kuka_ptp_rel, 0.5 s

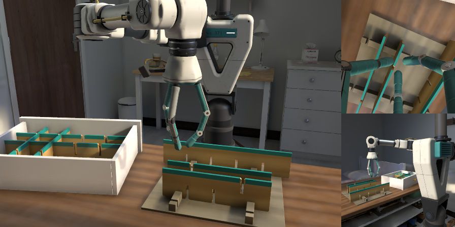R joints 102 24 -90 76 -85 94 62, 602 -31 124, 0 -1 -100, -99 16 0, 19, tips 0 -16 199, 14 8 199, -14 8 199. Torso joints 284. Camera 1285 118 409, -93 -24 -29, -25 97 0

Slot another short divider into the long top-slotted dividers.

PTP_REL {A1 -1.08, A2 -4.13, A3 -0.15, A4 -2.77, A5 -0.51, A6 -0.78, A7 -2.42}
GRIP(19.4)
